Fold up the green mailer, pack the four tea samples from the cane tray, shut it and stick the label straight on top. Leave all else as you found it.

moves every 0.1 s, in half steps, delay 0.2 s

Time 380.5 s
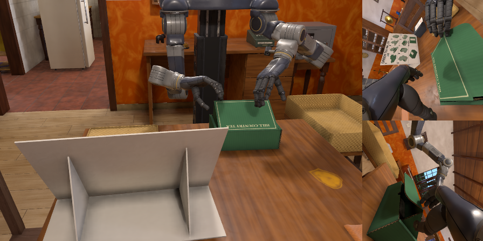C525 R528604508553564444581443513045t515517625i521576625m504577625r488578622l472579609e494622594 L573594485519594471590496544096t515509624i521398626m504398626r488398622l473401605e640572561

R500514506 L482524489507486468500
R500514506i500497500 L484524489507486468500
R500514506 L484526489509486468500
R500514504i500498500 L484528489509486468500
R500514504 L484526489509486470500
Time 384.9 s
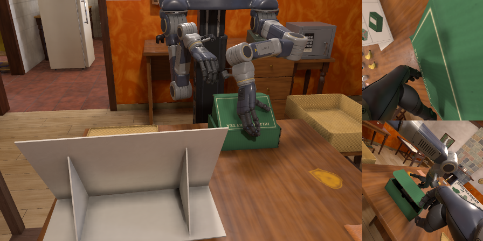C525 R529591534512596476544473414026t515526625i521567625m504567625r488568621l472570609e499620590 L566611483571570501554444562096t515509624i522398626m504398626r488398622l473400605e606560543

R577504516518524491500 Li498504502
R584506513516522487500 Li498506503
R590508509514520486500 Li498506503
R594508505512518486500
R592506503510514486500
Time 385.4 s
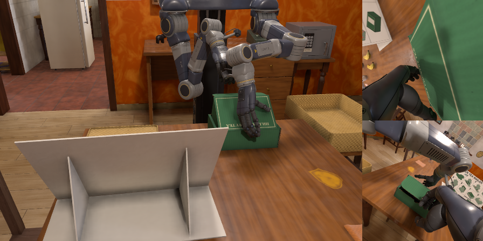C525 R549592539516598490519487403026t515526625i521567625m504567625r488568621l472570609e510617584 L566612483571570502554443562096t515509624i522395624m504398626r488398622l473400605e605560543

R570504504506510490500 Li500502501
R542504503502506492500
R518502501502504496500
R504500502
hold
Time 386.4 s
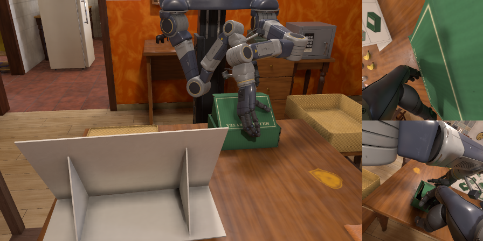C525 R571596539526597496507494400026t515526625i521567625m504567625r488568621l472570609e518614584 L566612483571570501555443561094t516507625i521398626m504398626r488398622l472400604e606560543

R494534486
R497530484 Lt499510498i501496499m500499500
R501528482496500500500 Li501495498
R501528480494500502500 Li501496498
R501530480490502504500m500503501 Lt500505499
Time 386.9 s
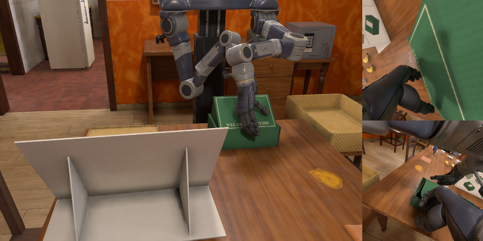C525 R569606535526596497510494401025t515526625i521567625m504565625r488568621l472570609e510618588 L566612484572569500556442559083t515499626i521401626m504400626r488399622l472399604e606560543

R501532480484502507500 Li501498499
R501532482476502511500
R503528482472504513500t500504500i500496500m500499500r500497500l500496500
R503522482470506513500t500507499i500497500r500496500
R503514480468506513500t501514496i500493498m500497499 Li501500501
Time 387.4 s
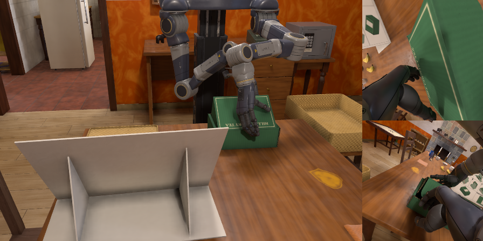C525 R569614529519596481510479403025t515527625i521567625m504566625r488568621l472570609e504620592 L566612484572569500556442559093t515507624i521398624m504400626r488399622l472399604e606560543

R503506478466506511500t502520494i499490497m500496499
R503500478466506509500t500496501i500501500m500503501r500498500l500499500 L500500502500500500500t500501500i501500501m500499500r500499500l500499500
R501500482468504507500t499494502i500502501m500504502l500499500 L500500504498496502500i502502501
R502502486470502503500t499489504i500504502 L502502508494490506500
R502504490472502501500t499495501m499504502 L502504510492484510500i502504501
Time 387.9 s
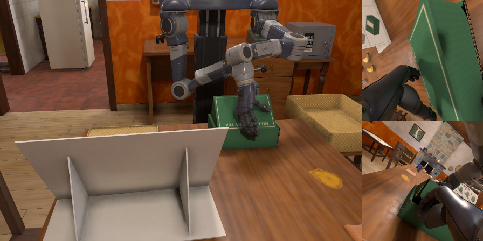C525 R570616522507587452508451413006t516539622i521560624m505559623r488564621l472566609e500621596 L565612484572570500556442559096t515508624i521395625m504399626r488398622l472399604e606560543

R500506494474502499500t500498501i500501501l500499500 L502504512490480512500t501499500i501502501
R500504496476500497500i500499500m499503502 L502506512488480514500i500503501
R500504498480500497500m500503502 L502508512486484514500t506500501
R500504498482500499500m500504502 L502508512486488514500t508500501i499504501e530510509
R500504500484500499500m500505502 L502508512488490514500t510500501
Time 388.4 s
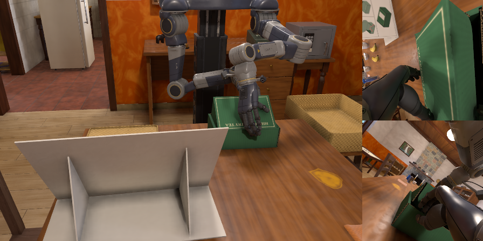C525 R570617519507572431507431428014t515532625i521562626m504559624r488563621l473564609e495622600 L565613486563577504552454572095t509508624i522397625m504399626r488398622l473400605e610563545

R498500500488500498500m500507502 L502506510490492510500t512499501
R498500498494500498500 L500506508494494506500t513500501i500501500
Rm500508503 L500506506t514500501
Rm500509503 L500506506498498502500t516501501i500499500
R500496498500500500500m500510503 Lt517501501
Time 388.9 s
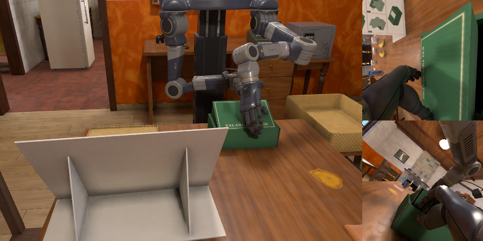C525 R570618519508564424507423436013t515532625i521562625m504558624r488563621l473564609e492622602 L566614487556583501550464579092t508507624i521400626m504399626r488398622l473400605e616565547

Lt518501500
Rm499510503
Rt500498500i500502500m499512502r500501500l500501500 Lt514500501i500499500
R498496502m499513502 L498506506498496502500t510500501i500498500m500499500
R496494510502502500500t500497500i500503500m500515502r500502500l500503500 L498506504496494504500t507502500i500498499m500498500r500499500l499498499
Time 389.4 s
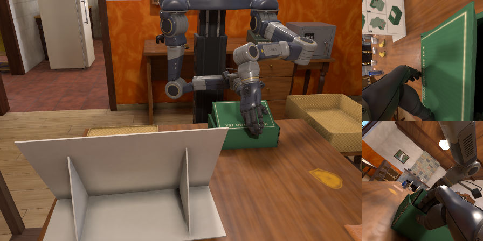C525 R570618519508564424507423436013t515532625i521562625m504559625r488563621l473564609e492622602 L566614486557582501550464579093t511507624i521399626m504399626r488398622l473400605e616565547

R493490520508502500500t500496500i500504500m500516502r500504500l500505500 L498504502494490506500t505503500m500498500r500498500l499497499
R489488530514502500500m500514502 L500504502492488508500i500498500
R477484537522502501500m500510501 L500506504488490510500t508502500
R467482539528500503500m500502500 L502506506486492510500t509499501
R453482540532500503500m500492499 L502508506486496510500t509497502
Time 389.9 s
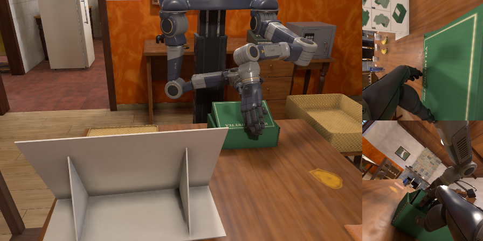C525 R568616525507569428506428431029t515527625i521567625m504577627r488567621l473570609e491623602 L565614486553585502547469583096t510512622i521396625m504397626r488396622l472398603e617566547

R437480536532500503500m500490499 L500508506486496510500t509497502
R425480530532500503500m500492499 L500508506486496508500t509496502
R419478525530500503500 L498508506488498508500t505498501i500501501r500501500
R414478515530500503500 L500508504488498508500t501494502i500504501m500501500
R414480505530502503500 L500508504488498508500t501497501i500501501
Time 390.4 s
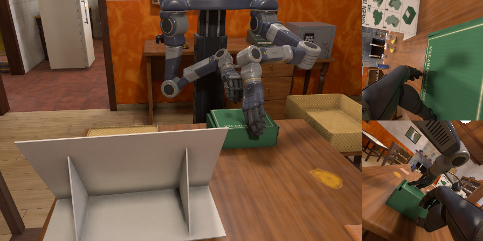C525 R552611535505588452508452413026t515527625i521567625m504568626r488567621l473570609e487622606 L566616487546589493546483587096t515511623i521396625m504397626r488396622l472397603e622570550

R418480495528502503500 L500508504490500508500
R424480490524500503500 L502506502490500506500t503497501
R444484492518500503500 L502506502492498504500
R464490495512500502500 Lt505495502
R484496497 L502506502498500502500
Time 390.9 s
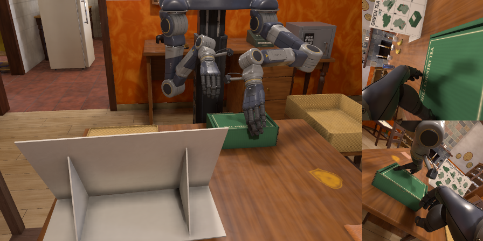C525 R530606535502597476508475403025t515527625i521567625m504568626r488567621l473570609e488623607 L565617487540591486546493589096t512512623i521398625m504397626r488397622l472397603e626574554

R496498500 Lt507494502
Lt508493502
Lt508493503
L502506502496500502500t509493503
Lt509492503
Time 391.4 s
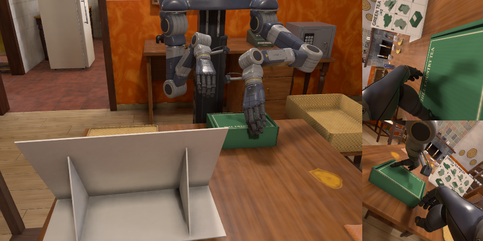C525 R527605535502598479509479403025t515527625i521567625m504568626r488567621l473570609e490623604 L565617487540591486546494589096t512512623i521397625m504397626r488397622l472397603e627574554

R502500500 Lt509492503
Lt510492503
hold
R500500500 Lt510492503
Lt510492503
Lt511491503
R494498494 L500506500498500502500t511492503i500499500m500499500r500499500
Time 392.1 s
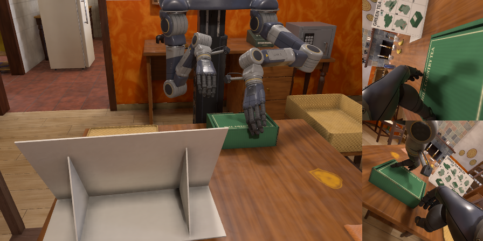C525 R527606535502598479509479403025t515527625i521567625m504568626r488567621l473570609e490623604 L566617487539591485546494589096t513510623i521397625m504397626r488397622l472397603e627574554

R482498487 L500500500500500500500
R463496471502498500500 L502488500502498500500t511492502
R440492454504498500500 L502474500504498498500
R424488444 L502464500504500496500t505496501e496472488
R418488441 L504458502506500496500t495504499e498468488
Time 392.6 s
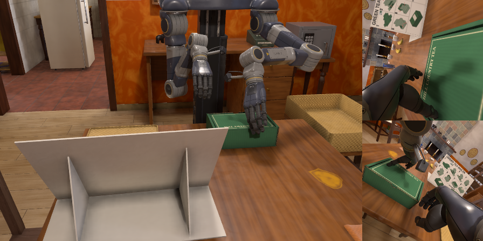C525 R521605529502598481509480402025t515527625i521567625m504568626r488567621l473570609e491623603 L566615487540591488545492589093t522504625i521396625m504397626r488396622l472397603e627573553

R416490439498498500500 L510462508508500500500t491496499i500508501m500508500r500508500l500504502e504476494
R416494439494498500500 L516470511508502504500t492492499i500511501m500511500r500512500l501507504
R416496439488500500500e505494470 L521474515508506506500t496491499i500511500m500511500r500512500
R416496439484502501500 L523480521508508510500t498491499i500509499m500511500r500512500l500506503
R416496441484500499500 L525482523508508512500t499489500i500509500m500512500r500512500l500507503
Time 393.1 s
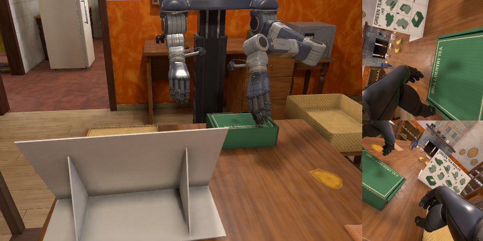C525 R501603514503598480510480403025t515527625i521567625m504568626r488567621l473570609e495621592 L568606488541591493546486588080t517499625i521404626m504404626r488403622l472401605e628567552

R416498443484500499500 L525484523508508512500t499487500i500511500m500512500r500512500l500509502
R412502447480502499500t500495500i500505500m500504500r500505500l500504500 L523486523508508512500t500489500i500511500m500512500r500512500l500511501
R408504453478502499500 L523488523508508512500t500491500i500511500m500512500r500512500l500512500
R407508463478502499500 L521490521508508512500t500491500i500512500m500512500r500511500l500512500
R403512473476502499500 L519494521508508512500t500493500i500506500m500506500r500505500l500513500
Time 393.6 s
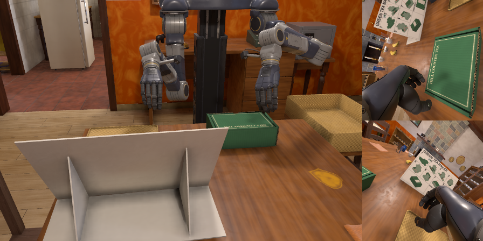C525 R474603495504593464510463407030t515524625i521570625m504570626r488570621l473572609e494619584 L575602495530595498555484582043t515481625i521422626m504424626r488424622l473417609e636569558

R401516479474500499500l500501500 L517496521508508512500t500497500i500506500m500504500r500503500l500505500
R399516481472500497500 L517496519508508512500t500499499i500503499m500502499l500504500
R397518483470502497500 L517496519510508512500t501494498i500506499m500503499l500502500
R397518485472502499500 L517496519510508512500t500499500i500501500m500501500
R403520483472502499500 L515498518508506512500
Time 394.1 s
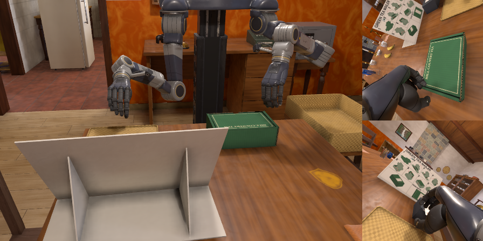C525 R447606486506582443508442419035t515522625i521572625m504572626r488572621l473574609e488618581 L579600500519598504563485576025t515474624i521434625m504434625r488433622l473429609e642572564

R415522479472502499500 L513498516506506510500m500499500
R439528472472502499500e479482467 L510498514504506508500e510502512
R469534463472500499500 L506498510
R491534462476500499500 L504498504502500502500
R499524474484502499500
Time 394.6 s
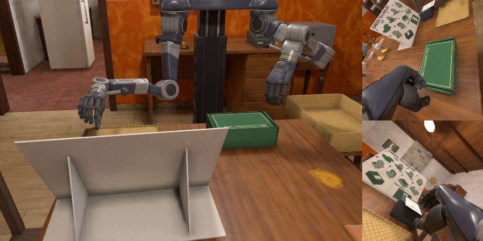C525 R425612480507565425506424435035t515522625i521572625m504572626r488572621l473574609e481614573 L582600504510599509569486571024t515473624i521434626m504434625r488433622l473431609e646575569

R504512486492502500500
hold
R500500502
R500500502500500500500
L500500502
R502500496
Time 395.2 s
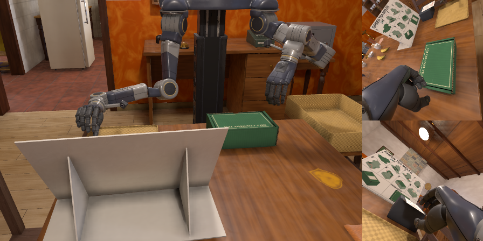C525 R424617473507555417505416446035t515522625i521572625m504572626r488572621l473574609e480613570 L583600505509599510569486571024t515473624i521434626m504434625r488433622l473431609e646574569

R504500486
R505502472500498500500t500506500i500495500m500494500r500496500l500495500
R507504458
R507502458t500506500i500495500m500494500r500496500l500495500
R507500468t500506500i500494500m500494500r500496500l500495500
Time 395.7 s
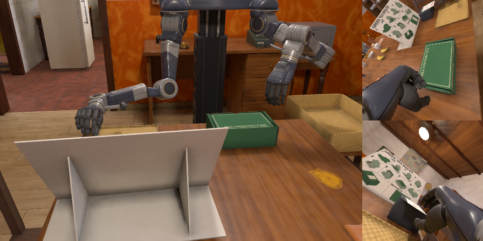C525 R425618470507555417505416446035t515522625i521572625m504571626r488572621l473574609e480611568 L583600505509599510569486571024t515473624i521434626m504434625r488433622l473431609e646575569

R503498482t500505500i500495500m500494500r500496500l500495500
R502498494t500505500i500494500m500494500r500496500l500495500
Rt500505500i500494500m500494500r500496500l500495500
Rt500505500i500494500m500494500r500496500l500495500
Rt500506500i500494500m500494500r500496500l500495500
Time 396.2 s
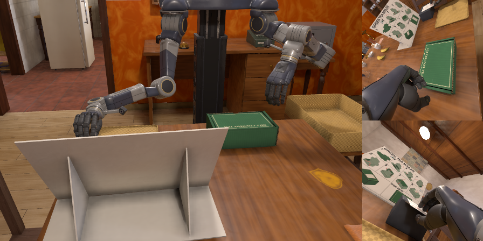C525 R426618461508555417505416446014t515532625i521562626m504560626r488565621l473565609e478608563 L583600505509599510569486571024t515473624i521434626m504434625r488433622l473431609e646575569

Rt500506500i500494500m500499499r500496500l500495500
Rt500506500i500494500r500496500l500495500
Rt500505498i500496498m500495498r500492500l500491500
Rt501513495i500492496m500493498r500490500
Rt502520491i499487494m501492497
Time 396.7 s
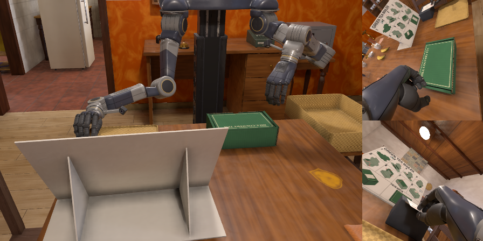C525 R426618462508554417505416446003t515538626i521556627m504557626r488558621l473557609e478609563 L583600505509599510569486571024t515473624i521434626m504434625r488433622l473431609e646575569

Rt502521491m501492497r500497499l500499500
Ri499487495m501491497r501495498
hold
R500502502t502518492
R500496502
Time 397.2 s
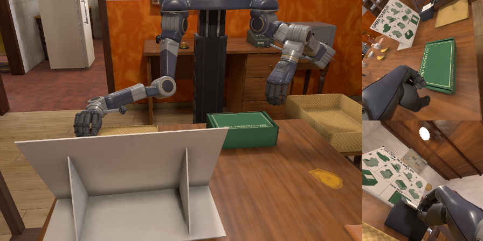C525 R426617461508554416506416446000t515542624i521554626m504555626r487552622l473550609e478608563 L583600505509599510569486571024t515473624i521434626m504434625r488433622l473431609e646575569

R500488510
R499480520
R497472534
R499466540
R499458536t502515494
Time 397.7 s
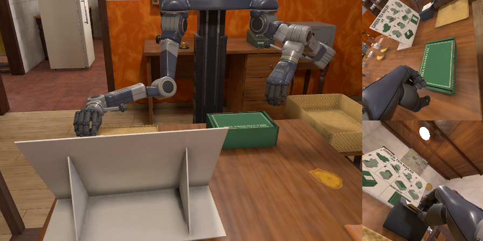C525 R426615463508555417505416446000t515542623i522553625m504553626r488551622l473550609e479609564 L583600504509599510569486571024t515473624i521434626m504434625r488433622l473431609e646575569

R497450534
R511444530504500500500
R537442525512500502500
R565442516518498501500
R584444509524498501500
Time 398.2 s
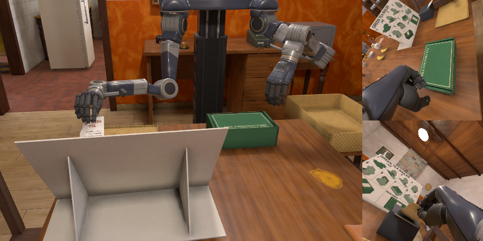C525 R425605472508555417505417445000t515543623i522553626m504553626r488548620l473550609e481612569 L583600505509599510569486571024t515473624i521434626m504434625r488433622l473431609e646575569

R596450507526500501500
R598458511524500501500
R601468515518498501500
R601476521510498502500
R603486525e535516537
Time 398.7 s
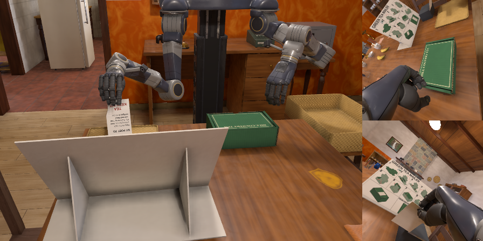C525 R449590476507572431507431428000t515543623i522553626m504553626r488548620l473550609e487615572 L583600505509599510569486571024t515473624i521434626m504434625r488433622l473431609e646574569

R603492529i498487494
R603496531
R605498533498500498500
R605498531
R603498531498498500500
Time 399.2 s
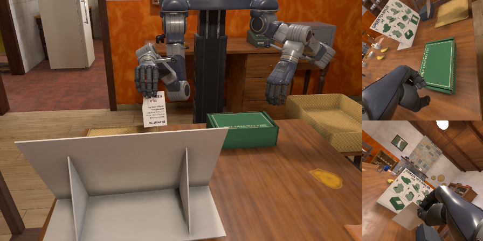C525 R478586483506575435508434425000t515543623i521553625m504553626r488548620l473550609e495619584 L583600505509599510569486571024t515473624i521434626m504434625r488433622l473431609e646575569

R603498531498498500500
R603498531498500498500
R599500529494500498500
R593504527492500498500
R585508523490500498500
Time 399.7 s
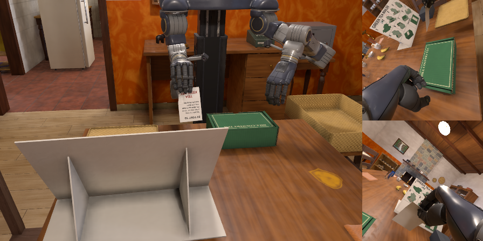C525 R507586491507574433508433426000t515543623i521553625m504553626r488548620l473550609e496622598 L583600505509599510569486571024t515473624i521434626m504434625r488433622l473431609e646575569

R579512519486500498500
R573516518482500499500
R569518516478500497500
R566520514478500497500
R564520514480500499500
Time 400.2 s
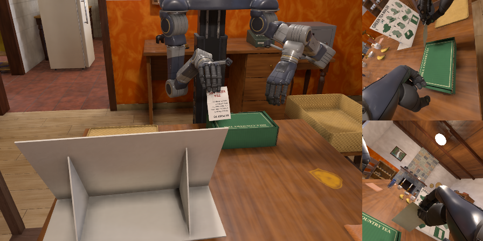C525 R531588497508565425507424435000t515543623i521553625m504553626r488548620l473550609e491623605 L583600505509599510569486571024t515473624i521434626m504434625r488433622l473431609e646575569

R552514512482500499500
R536508509488500498500
R518504505494500498500
R506500504t503514494m500493495
R498500502498500500500
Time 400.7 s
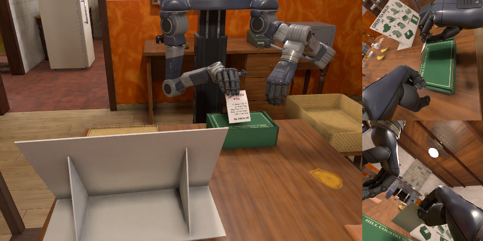C525 R546592500509551415506414449000t515543623i521553625m504553626r488548620l473550609e489623607 L583600505509599510569486571024t515473624i521434626m504434625r488433622l473431609e646575569

hold
hold
R498506502
R498516504
R498526508500498500500
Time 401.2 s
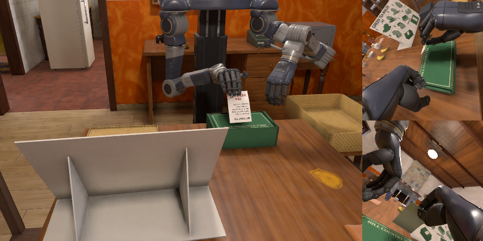C525 R547593500509550414506413450000t515543623i520553625m503553625r488548620l473550609e489623607 L583600505509599510569486571024t515473624i521434626m504434625r488433622l473431609e646575569

R498532512
R498528514m501494497 L492500498
R498522514 L482502493
R496516510 L469504483502498498500
R496512508 L461504477
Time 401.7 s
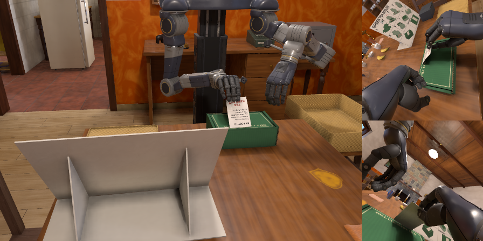C525 R547600502510550414506413450000t515543623i520553625m503553625r488548620l473550609e485622610 L582600504509599510569486571024t515473624i521434626m504434625r488433622l473431609e646575569

R498510508 L455504475502498498500
R498508510 L455506477502496498500
R498510510 L455508479500496498500
R498512510 L455508481500498498500
R498516512 L455510483e467490475
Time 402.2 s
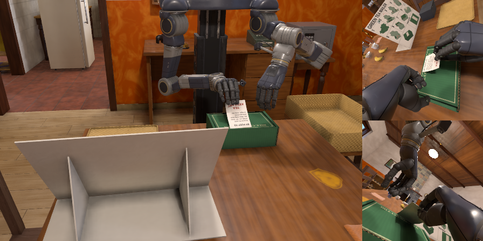C525 R547603504510550414506413450000t515543623i520553625m504553625r488548620l473550609e483622612 L572602498511599513567483572024t515473624i521434626m504434625r488433622l473431609e638572560

R498520512 L456512485e469490477
R498520512 L456514487
R498520512 L456516489
R498520510 L458520491
R498516506 L464524491
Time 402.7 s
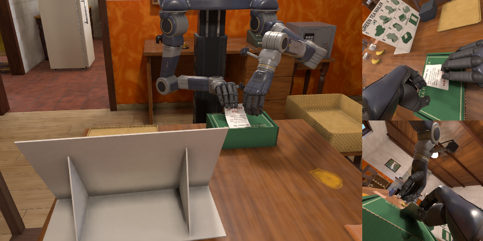C525 R547608507510550414506413450000t515543623i520553625m504553625r488548620l473550609e480622614 L560605493512598513566483573024t515473624i521434626m504434625r488433622l473431609e629571554

R500510504 L476526495
R500508504 L484528499
L492526500
L496524500
Rt502513495i499486494r500498499 L500520502
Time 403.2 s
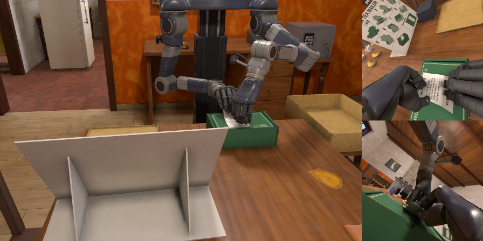C525 R546612508510550414506413451000t515543623i520553625m504553625r488548621l473550609e479621614 L551612491512598513566483573024t515473624i521434626m504434625r488433622l473431609e622573551

L502520504i500496501m500498501
L502520504i501495501m500497502
Li501494502m500496502
L504520506i501493502
Li501491503m500494503
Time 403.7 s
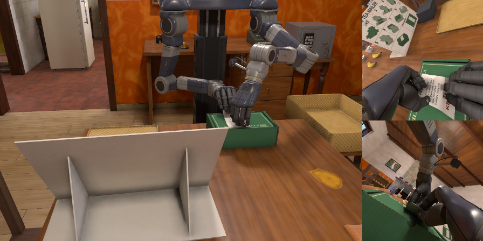C525 R547612509510550414506413450000t515543623i519553625m504553625r488548621l473550609e479621614 L550614490510599511566485573021t515473624i521438624m504437624r488433622l473431609e621574552

Rt502511496i501490496m500496498
Rt501504499i500497499m500499500r500499500 Li501490503m499493503
R498498498t500499500i499501500m500501500r500501500l500501500 Li501489503
Rt500498500i499502500m500502500r500502500l500503500 Li501488503m499493503
Rt500497500i499503500m500503500r500504500l500504500 Li501488503m500492503
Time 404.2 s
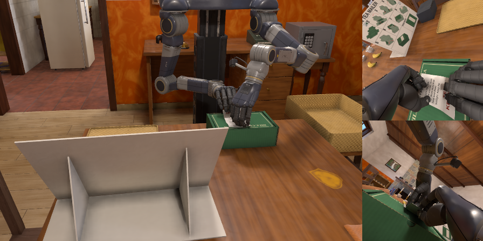C525 R546612509510550414506413450000t515542623i520553625m504553625r488548621l473550609e479621614 L551614490510599511566485573021t515473624i521438624m504436624r488433622l473431609e622575552

R500500500t500495500i500504500m500505500r500505500l500505500 Li501487503
Rt499492501i501506500m500506500r500510500l500509500 Li501486502
Rt499491501l500506500 Lm499492503
Rt500492501r500507501l500506500 Li501485502m499491503
Rt500494500i501502500l500504500
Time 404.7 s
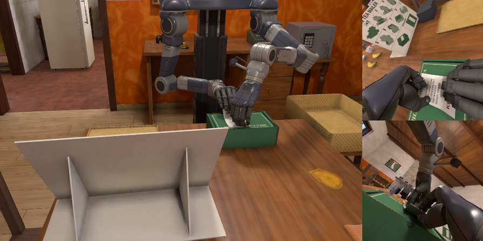C525 R546612508510550414506413450007t515536624i519558625m504559625r488555621l473557609e479621614 L551614490510599511566485573022t515473624i521437625m504435625r488433622l473431609e622575552

Li501485503
R500498498 Li501484503m500491504
R500496498
R498494498t500501500 Li501483503
R498494498 Lm499491504
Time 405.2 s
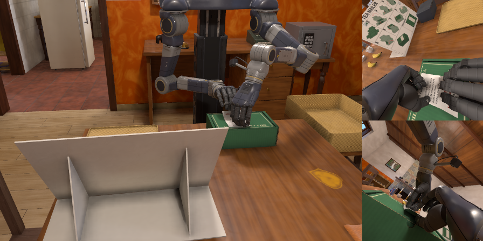C525 R547612508510550414506413450018t515528624i521561625m504561625r488562622l473564609e479621614 L551614491510599511566485573023t515473624i521436624m504434625r488433622l473431609e622575552

R498496502t500503500
R498498506 Li500482503
R498498510t500504500 Lm500491504
R498498514 Lm500490504
R499496516t500505499 Li501481502
